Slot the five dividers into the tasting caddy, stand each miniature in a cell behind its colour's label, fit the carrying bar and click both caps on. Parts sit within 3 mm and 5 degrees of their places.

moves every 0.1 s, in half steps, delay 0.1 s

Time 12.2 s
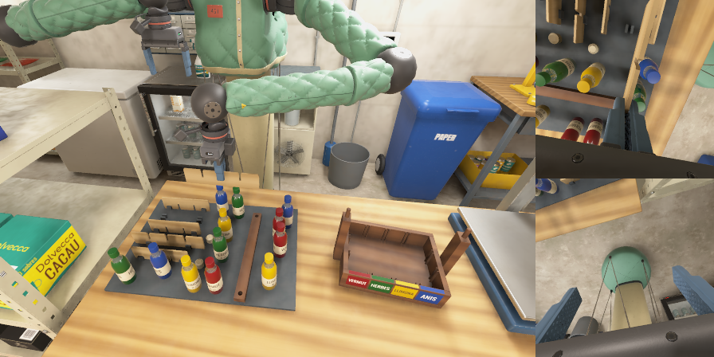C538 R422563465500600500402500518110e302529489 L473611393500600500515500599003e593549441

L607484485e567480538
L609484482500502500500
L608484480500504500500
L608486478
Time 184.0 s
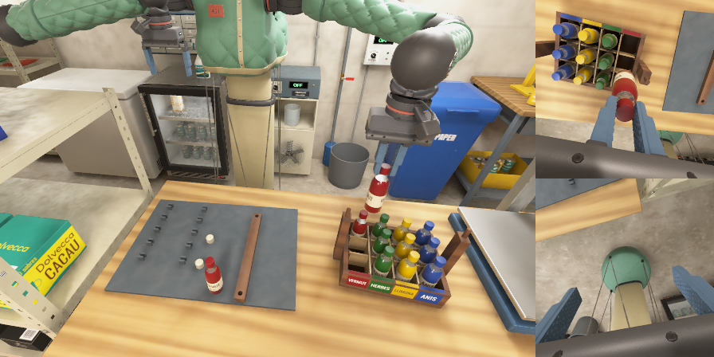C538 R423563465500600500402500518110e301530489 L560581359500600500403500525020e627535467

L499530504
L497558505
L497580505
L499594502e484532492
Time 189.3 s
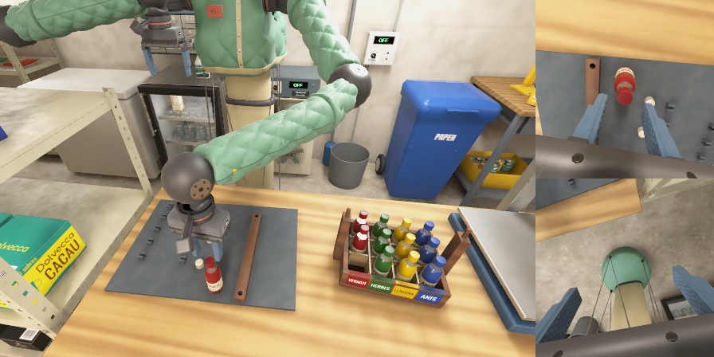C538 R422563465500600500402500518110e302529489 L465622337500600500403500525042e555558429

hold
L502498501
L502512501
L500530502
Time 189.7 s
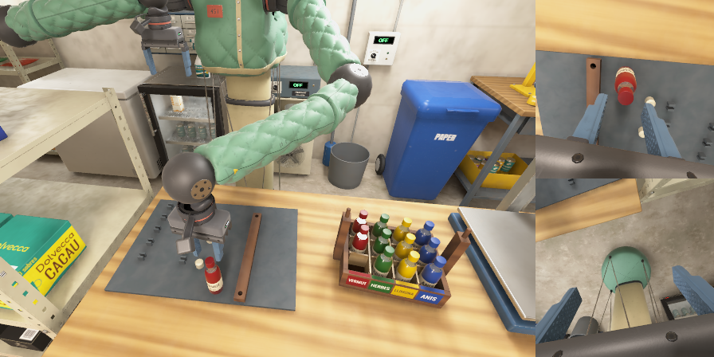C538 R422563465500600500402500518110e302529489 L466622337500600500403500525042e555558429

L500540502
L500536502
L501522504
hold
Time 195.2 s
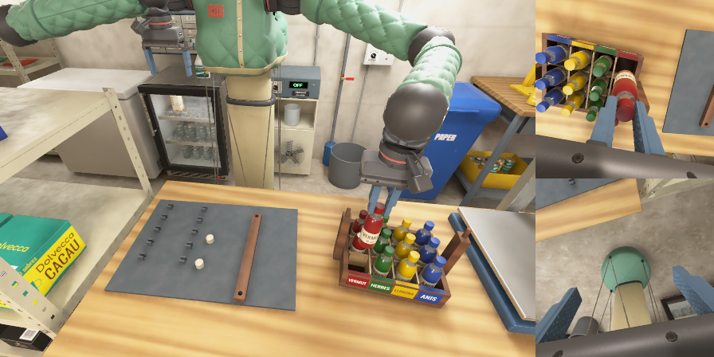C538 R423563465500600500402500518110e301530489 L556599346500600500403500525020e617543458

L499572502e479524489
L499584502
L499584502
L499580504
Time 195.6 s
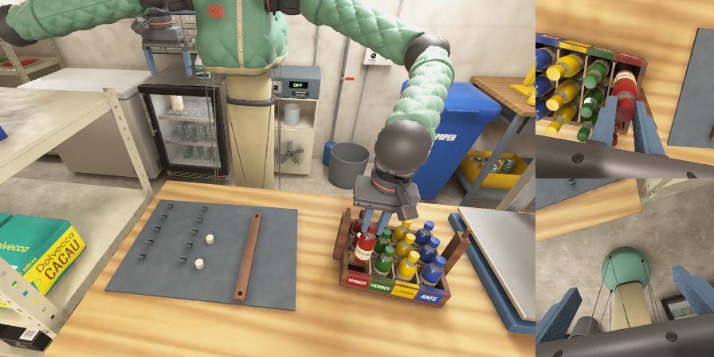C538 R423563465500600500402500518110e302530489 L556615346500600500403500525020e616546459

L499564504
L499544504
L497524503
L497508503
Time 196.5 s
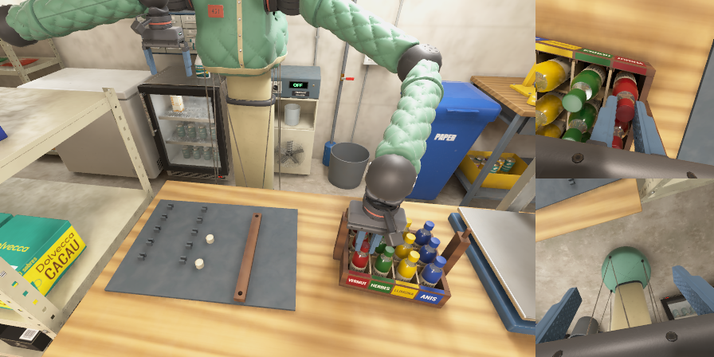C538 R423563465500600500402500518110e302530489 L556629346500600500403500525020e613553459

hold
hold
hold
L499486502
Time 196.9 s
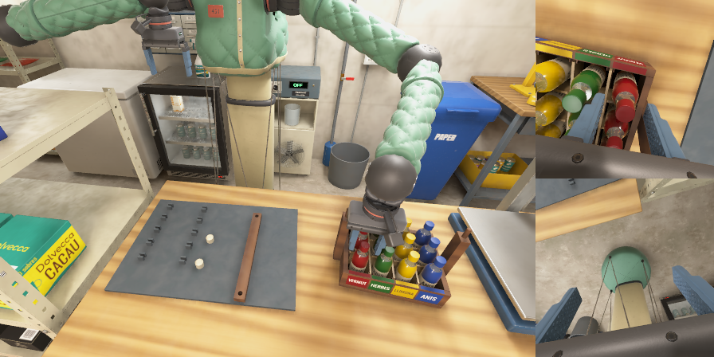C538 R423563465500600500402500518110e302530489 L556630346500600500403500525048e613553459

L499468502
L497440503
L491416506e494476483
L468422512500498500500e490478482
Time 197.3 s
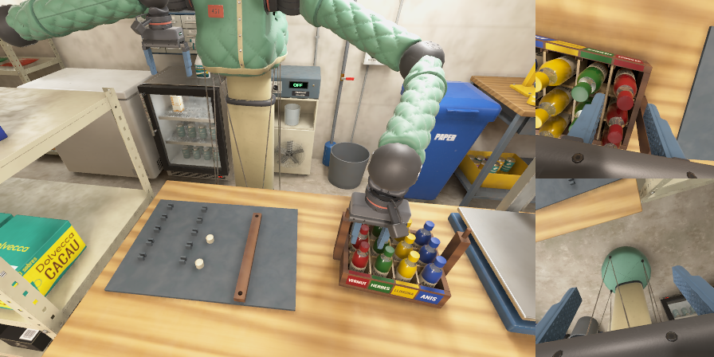C538 R423563465500600500402500518110e301530489 L556621346500600500403500525048e614551459

L431452521500496500500e473496474
L404482527500496500500e460514469
L393498527500494500500e453522466
L390510530502494500500e447528465
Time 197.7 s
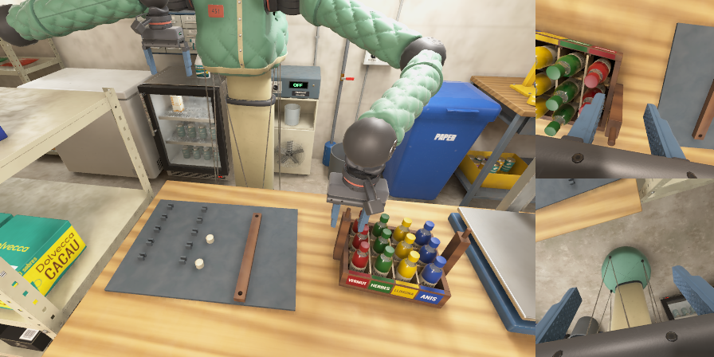C538 R423563465500600500402500518110e301530489 L538613351500600500402500522048e611549455

L392518530500494500500e445530466
L394524529500496500500e441532467
L392528532500496500500e436534466
L398530530500494500500e435534468
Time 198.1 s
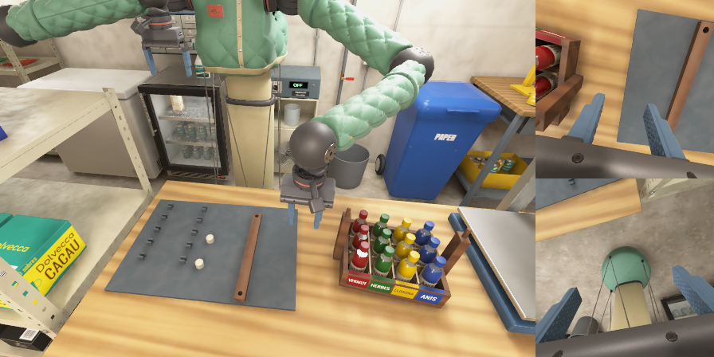C538 R423563465500600500402500518110e302530489 L518618356500600500402500519048e604554451

L394532531500494502500e433534469
L400528528500494502500
L404526527500496500500
L419522523500496500500
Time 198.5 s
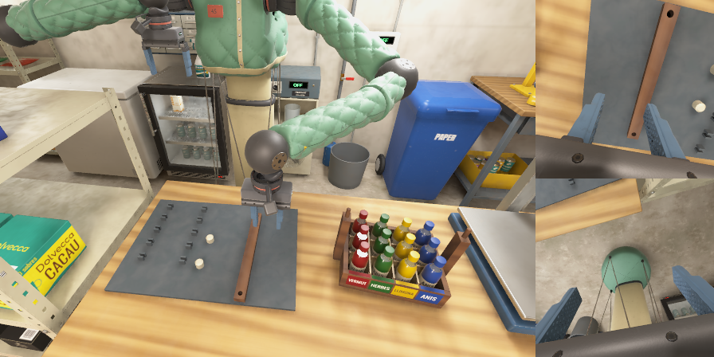C538 R423563465500600500402500518110e302530489 L493626362500600500401500514048e589562445

L448512516
L474504510
L489500507
hold
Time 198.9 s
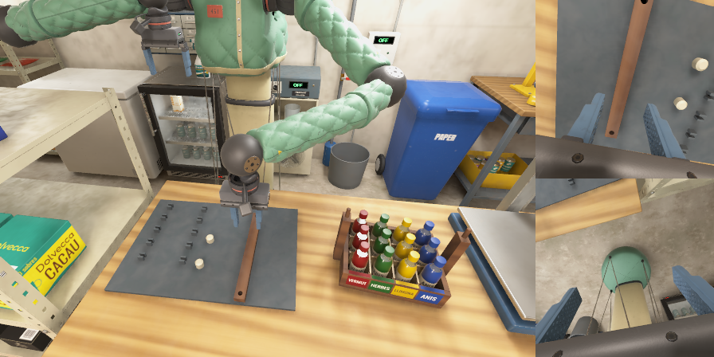C538 R422563465500600500402500518110e302529489 L485628364500600500401500513048e585564443

hold
hold
hold
hold
L500498500
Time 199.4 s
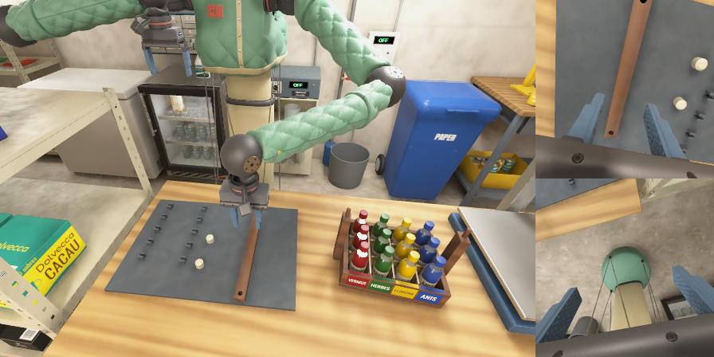C538 R422563465500600500402500518110e302530489 L485628364500600500401500513048e585564443

hold
hold
hold
L501514504
L500534502
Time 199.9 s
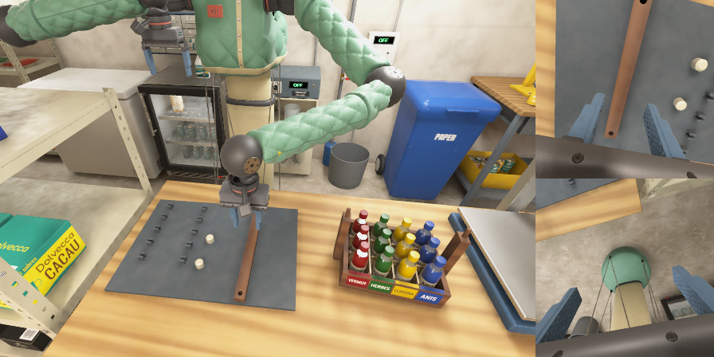C538 R422563465500600500402500518110e302529489 L485629364500600500401500513048e585565443

L500564502
L502584501e469534501
L500592502e467536502
L500582502e467534502
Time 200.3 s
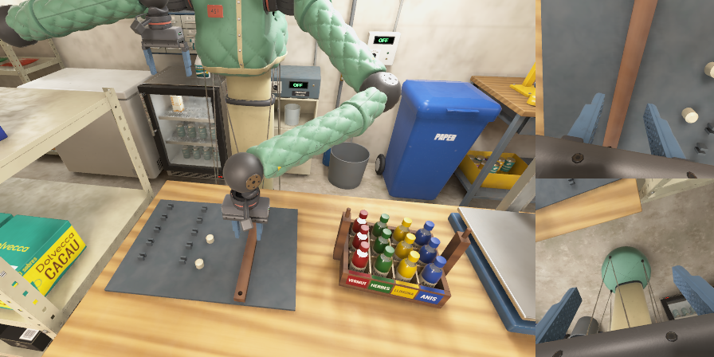C538 R422563465500600500402500518110e302530489 L486642364500600501401500513048e583569445

L499560504
L501536504
L500514502
hold
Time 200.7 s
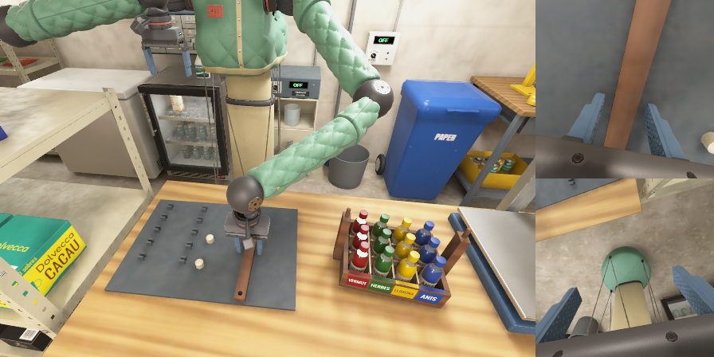C538 R422563465500600500402500518110e302530489 L486656364500600501401500513048e580575446

hold
hold
L500496502500500500460
L500496502500500500460
L500496502500500500460
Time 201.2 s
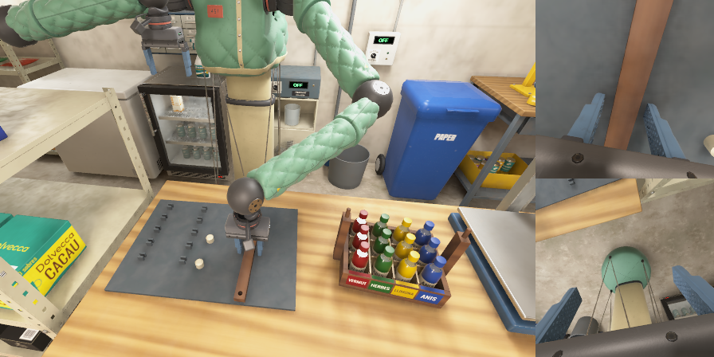C538 R422563465500600500402500518110e302530489 L486657364500600500401500513048e580575446

L499496502498500500460
L499496502498500500473
hold
L500488502
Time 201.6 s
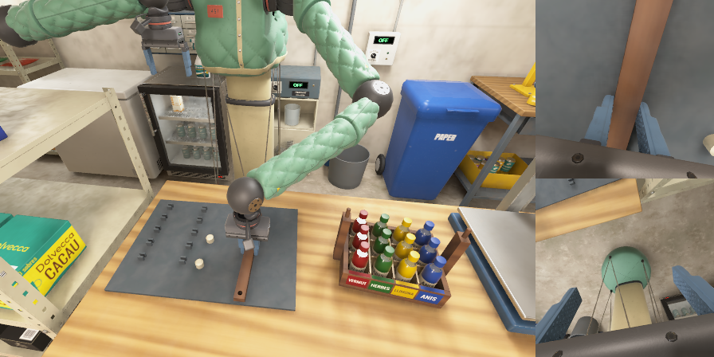C538 R422563465500600500402500518110e302530489 L486656364500600500401500513027e580575446

L502470501
L516444500500494500500
L536420497500484500500
L559412496500474500500
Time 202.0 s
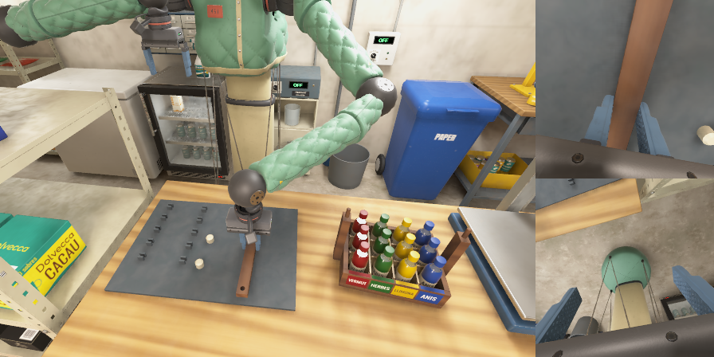C538 R422563465500600500402500518110e302530489 L489646363500600500400500508027e585571447

L579420494502466500500e543466506
L587428494502462500500e544466510
L586430492500462500500e542470513
L586428492500462500500e541472515
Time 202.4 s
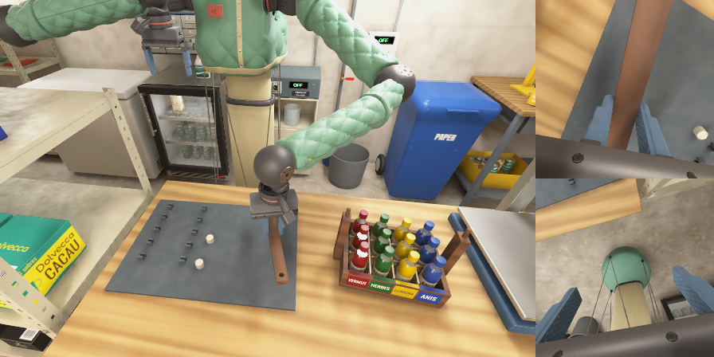C538 R423562465500600500402500518110e302529489 L507630362500600500402500480027e598563451

L586430492500462500500e539472515
L584430492500462500500
L585430494500462500500
L585432494500462498500
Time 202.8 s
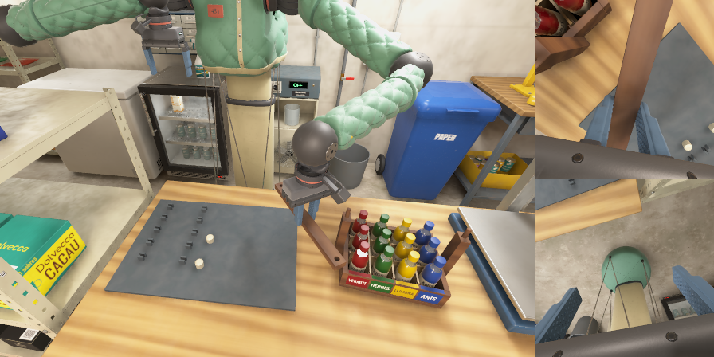C538 R423563465500600500402500518110e302529489 L524617360499600500410499456027e607558455

L584440492500460498500
L584456492500460500500
L586478492500462500500e522484513
L587492494500462500500
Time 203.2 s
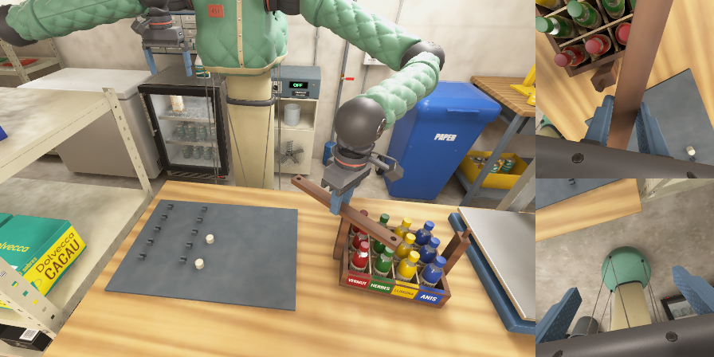C538 R423563465500600500402500518110e302529489 L543607358500600500427500432027e616552461

L584494492500462500500
L587496494500462500500
L585496494500462498500
L583496493500462498500
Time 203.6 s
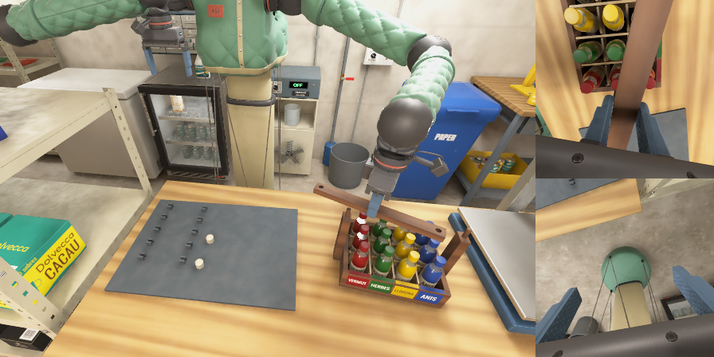C538 R423563465500600500402500518110e301530489 L562607356500600500450500414027e623549467

L575496495500466500500
L565496497500470500500e504492501
L543496498500480500500e500494498
L520494499500490498500e489506490
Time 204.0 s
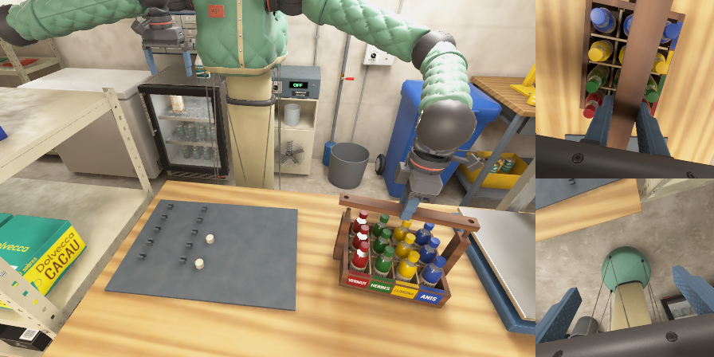C538 R423563465500600500402500518110e301530489 L577607354500600500472500404027e627547471

L509496502e487510489
L500496502e487508487
hold
hold
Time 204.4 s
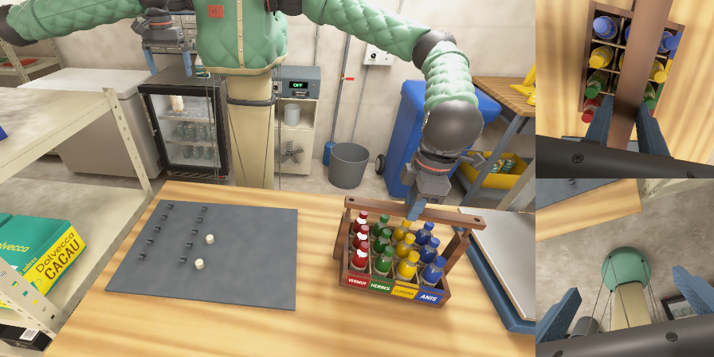C538 R423563465500600500402500518110e301530489 L579607354500600500474500403027e628547472

hold
hold
L497494505
hold
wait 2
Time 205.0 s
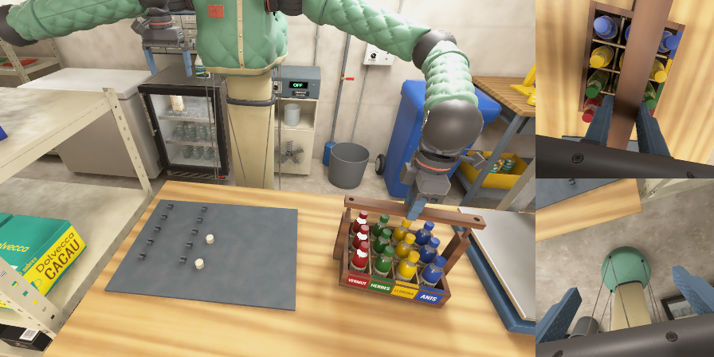C538 R423563465500600500402500518110e301530489 L579607354500600500474500403027e628546472

L497508503
L496520501
L499524502
L499516502
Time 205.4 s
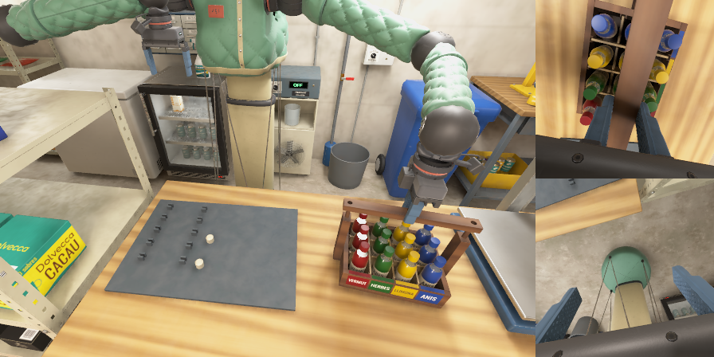C538 R423563465500600500402500518110e301530489 L579610354500600500474500403027e627548472

L499508502
hold
hold
hold
L499506502
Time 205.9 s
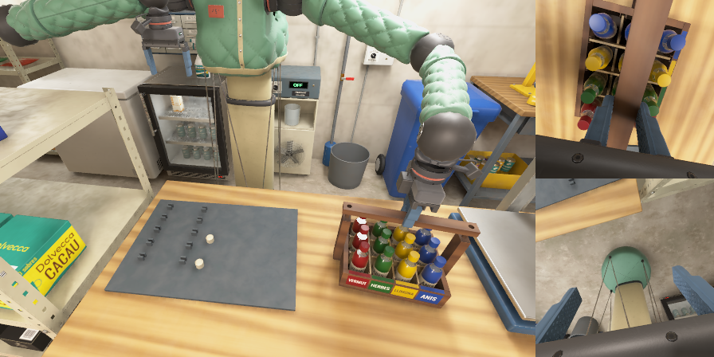C538 R423563465500600500402500518110e301530489 L579612354500600500474500403027e627549472

L499518502
L497522503
L499518502
L499510502
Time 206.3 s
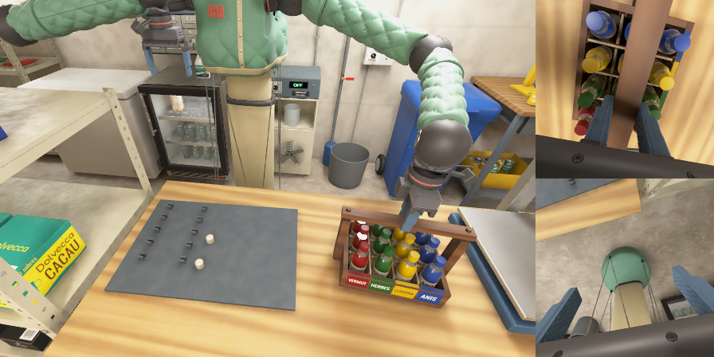C538 R423563465500600500402500518110e301530489 L579617354500600500474500403027e626550472

hold
hold
L497498503500500500517
hold
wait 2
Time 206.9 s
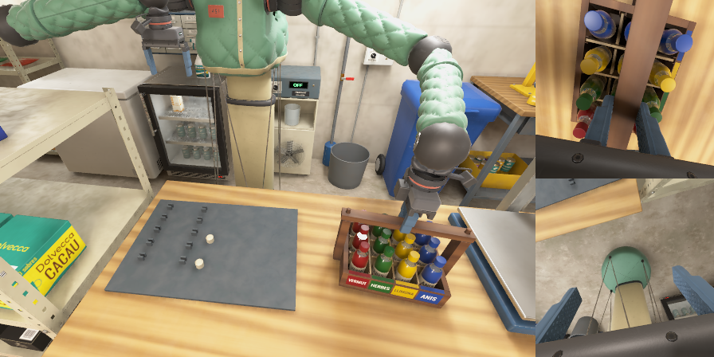C538 R423563465500600500402500518110e301530489 L579618354500600500474500403043e626551472

hold
L499494504
L499484504
L497466503
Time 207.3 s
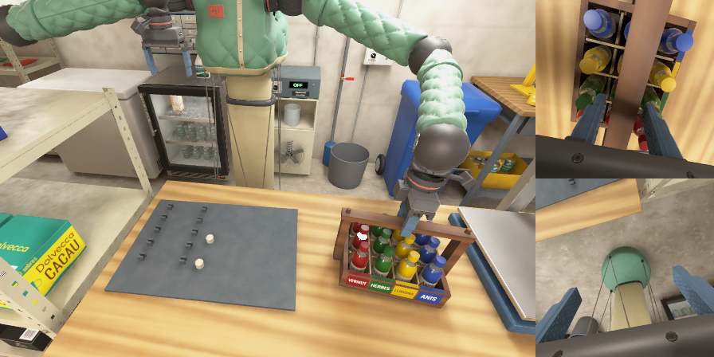C538 R423563465500600500402500518110e301530489 L579618354500600500474500403044e626550472

L482448502
L458436504
L427446503e468498462
L400470503e456508453
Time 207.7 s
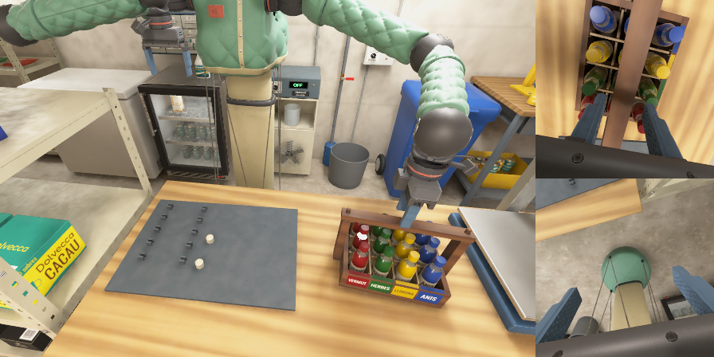C538 R423563465500600500402500518110e301530489 L575609354500600500474500403044e626549471

L387490502
L384496503
L385502503
L388506504
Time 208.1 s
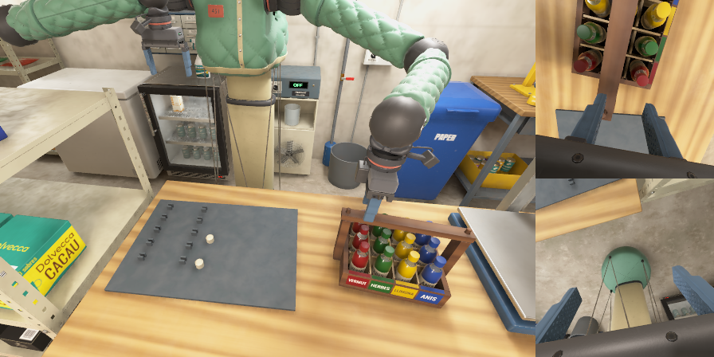C538 R422563465500600500402500518110e301530489 L549605354500600500474500403044e615553460

L390514504e433526450
L388524504e429526451
L388532504
L394534503
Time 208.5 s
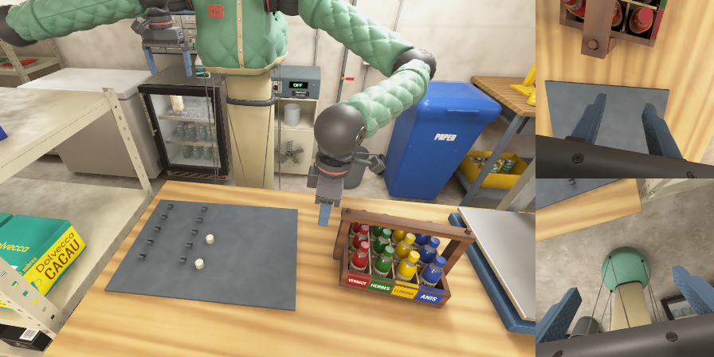C538 R423563465500600500402500518110e302530489 L528609354500600500474500403044e606556454

L390538504
L394536503
L392538503e413530461
L394538503e411526464
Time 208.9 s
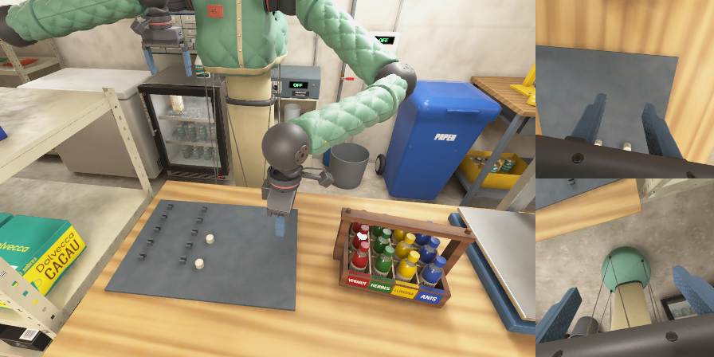C538 R423563465500600500402500518110e302530489 L502619354500600500474501403044e587565445

L392538503e405528465
L394536505e404528469
L392536505e401528472
L392538503e395526474
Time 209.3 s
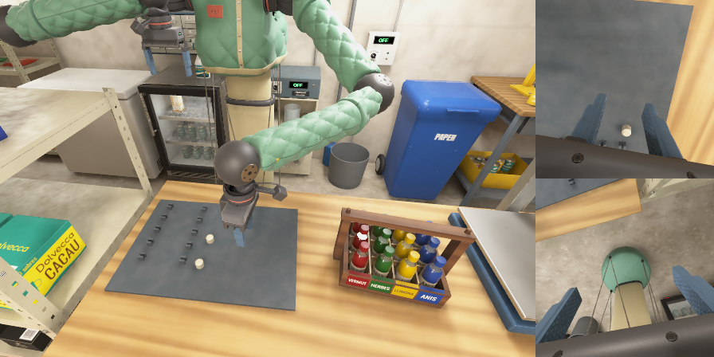C538 R422563465500600500402500518110e302530489 L482627354500600500474501403044e575569440

L400536501e398520477
L404532502
L420526503
L445518503
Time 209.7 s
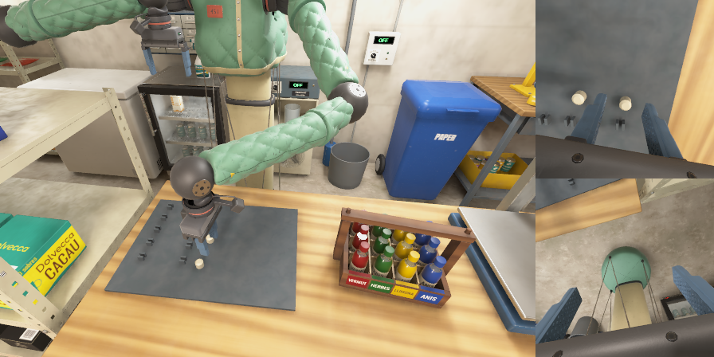C538 R422563465500600500402500518110e302529489 L456636354501600501474501403044e552574436

L476508502
L493502504
hold
hold
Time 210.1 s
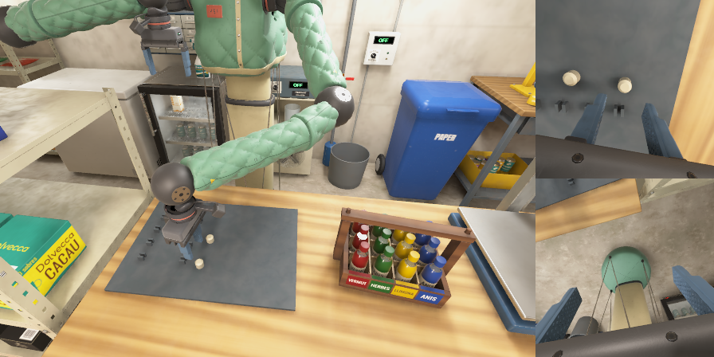C538 R422563465500600500402500518110e302529489 L451639354501600500474500403044e549575435

L502496501
hold
hold
L504498501
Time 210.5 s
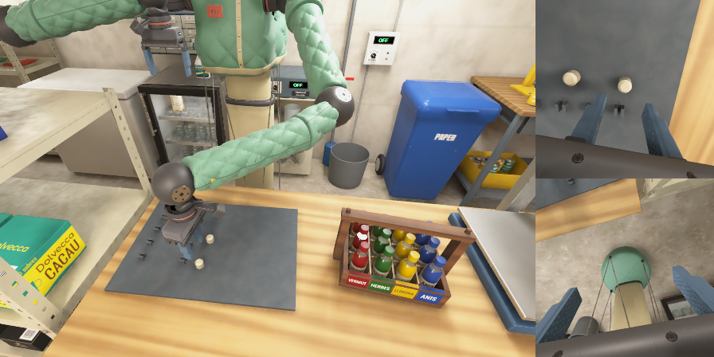C538 R422563465500600500402500518110e302529489 L451638354500600500474500403044e549575435

hold
L504496501
hold
hold
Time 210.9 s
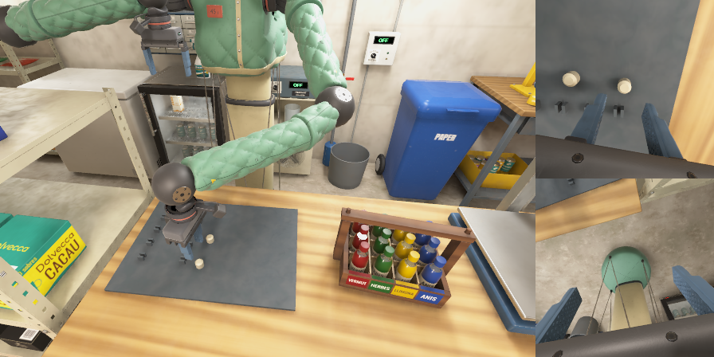C538 R422563465500600500402500518110e302529489 L451638353500600500474500403044e549575435

L503514503
L503536503
L503560503e470520505
L502572501e466522506
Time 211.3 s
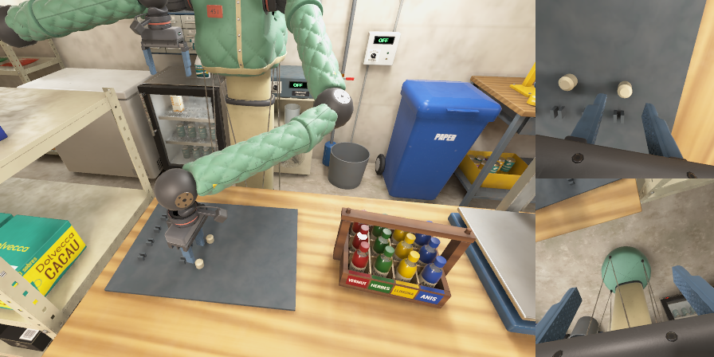C538 R422563465500600500402500518110e302529489 L451644354500600500474500403044e548577436

L502558501e466520506
L502538501
L502514501
hold
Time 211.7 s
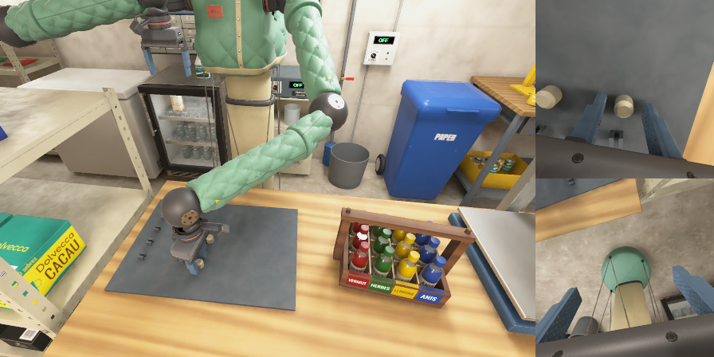C538 R422563465500600500402500518110e302529489 L452656353501600500474500403044e545581438

hold
hold
L500498502500500500460
L500498502500500500460
L502496501500500500460
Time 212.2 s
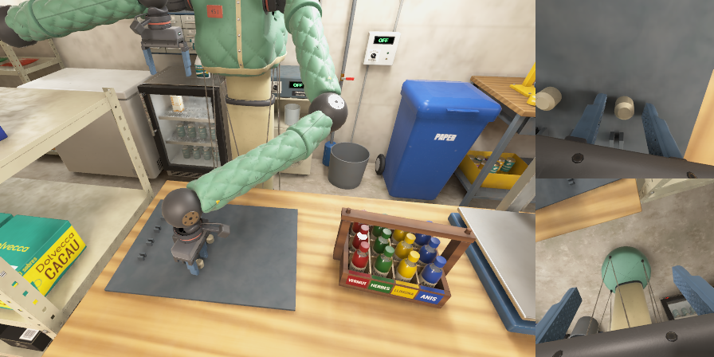C538 R422563465500600500402500518110e302530489 L452656354500600500474500403044e545581438

L502496501500500502464
hold
hold
L503494503
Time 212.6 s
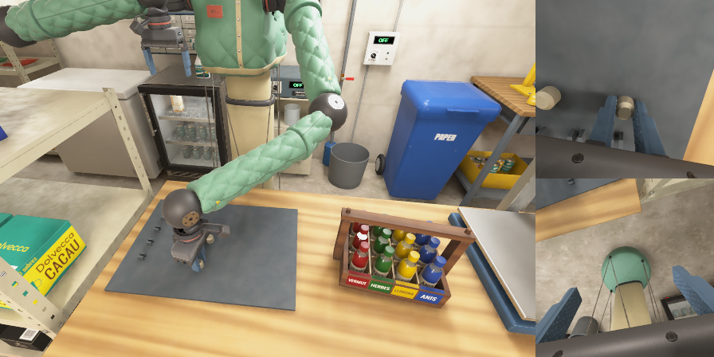C538 R422563465500600500402500518110e302530489 L452656354500600500474500403021e545581438

L503478503
L509458502
L528436504
L551422506e541472492
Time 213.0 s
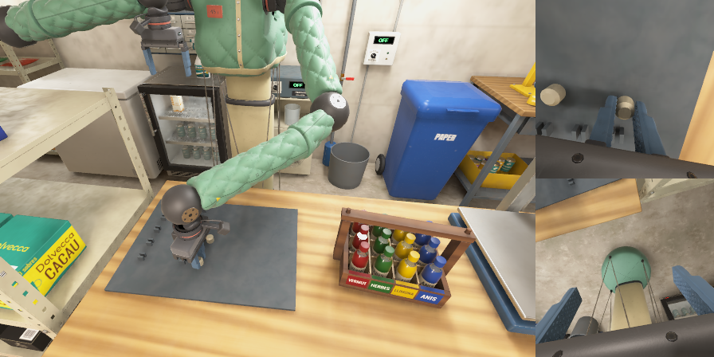C538 R422563465500600500402500518110e302530489 L453650354500600500474500403021e550579438

L578428506e559470498
L595440508500500500500e570476508
L601452511e569482514
L605452510e572480516
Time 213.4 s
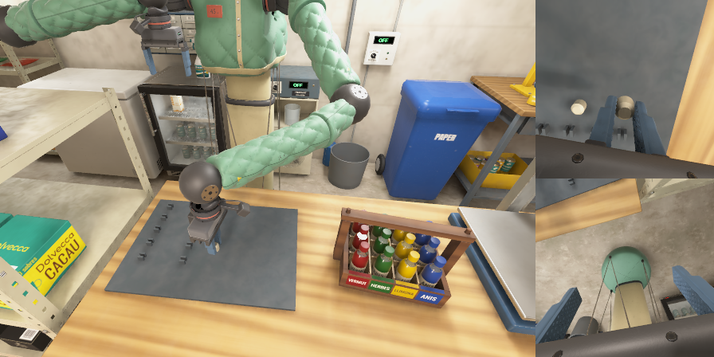C538 R422563465500600500402500518110e302529489 L467637355500600500474500403021e563574439

L599454511e568478517
L599452509e564476518
L601450509e564474520
L601452511e563474522
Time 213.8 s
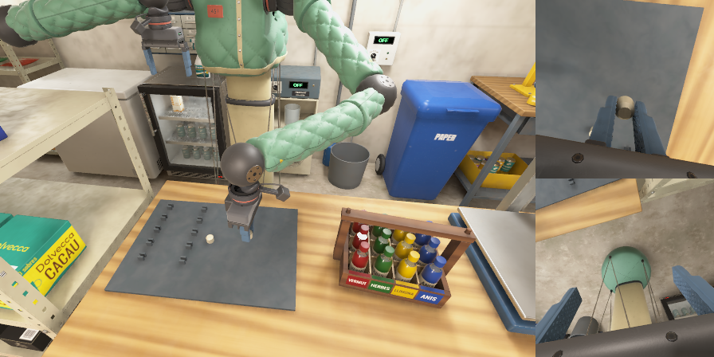C538 R422563465500600500402500518110e302529489 L492626357500600500474500403021e587567446

L599454511e559474523
L599452509
L599452511
L599452511
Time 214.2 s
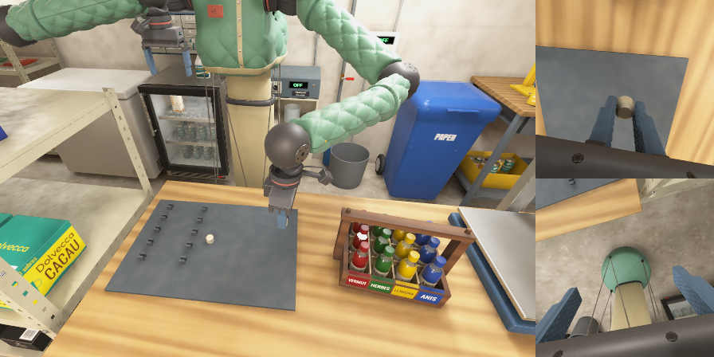C538 R423563465500600500402500518110e302529489 L511618359500600500474500403021e599562451

L599452511
L597456510e545468524
L595466510
L589476510
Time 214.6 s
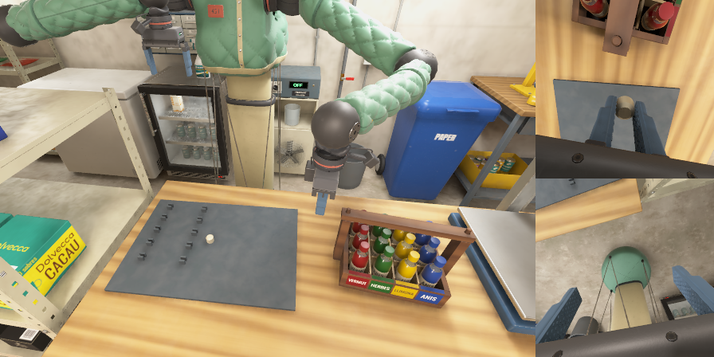C538 R423563465500600500402500518110e302530489 L533609360500600500474500403021e613555460

L564488509
L538496505
L515498505
hold
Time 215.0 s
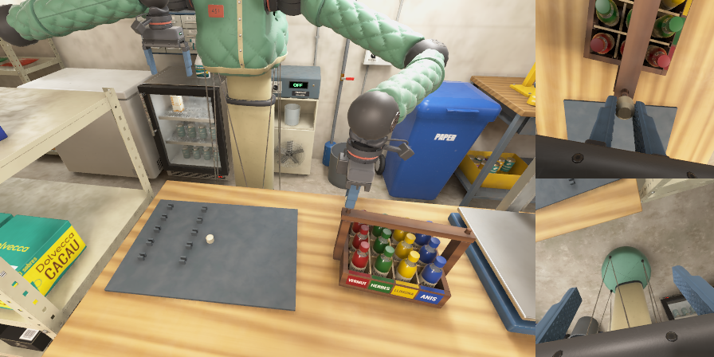C538 R423562465500600500402500518110e301530489 L548606362500600500474500403021e621551466

L499496502
hold
hold
hold
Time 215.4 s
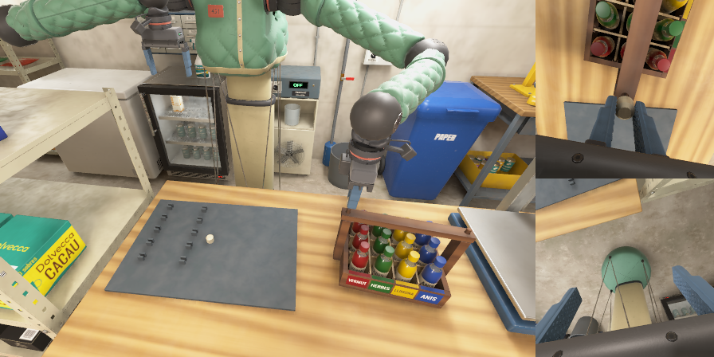C538 R423563465500600500402500518110e301530489 L549606362500600500474500403021e621551467

L497496503
L495496503
hold
hold
hold
